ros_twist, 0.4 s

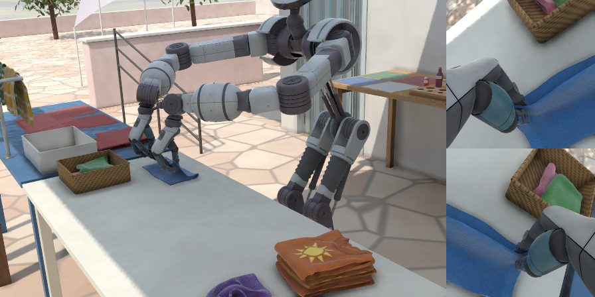R 808 -126 66, -37 1 -93, 93 0 -37, 0, tips 18 51 153, 30 65 155, 5 65 154. L 808 89 65, -37 0 -93, -93 0 37, 0, tips 22 -44 154, 30 -63 155, 5 -61 153. Base. Camera 1637 1887 747, -48 -82 -30, -85 52 -5

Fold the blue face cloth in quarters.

right_twist: {linear: {x: -0.056, y: 0.000, z: 0.056}, angular: {x: 0.00, y: -0.25, z: 0.00}}
right_gripper: {position: 0.000}
right_thumb: {thumb_x: 0.000, thumb_y: 0.000, thumb_z: 0.000}
right_index: {index_x: 0.000, index_y: 0.000, index_z: 0.000}
right_middle: {middle_x: 0.000, middle_y: 0.000, middle_z: 0.000}
left_twist: {linear: {x: -0.052, y: -0.001, z: 0.058}, angular: {x: 0.00, y: -0.25, z: 0.00}}
left_gripper: {position: 0.000}
left_thumb: {thumb_x: 0.000, thumb_y: 0.000, thumb_z: 0.000}
left_index: {index_x: 0.000, index_y: 0.000, index_z: 0.000}
left_middle: {middle_x: 0.000, middle_y: 0.000, middle_z: 0.000}
cmd_vel: {linear: {x: 0.000, y: 0.000}, angular: {z: 0.000}}
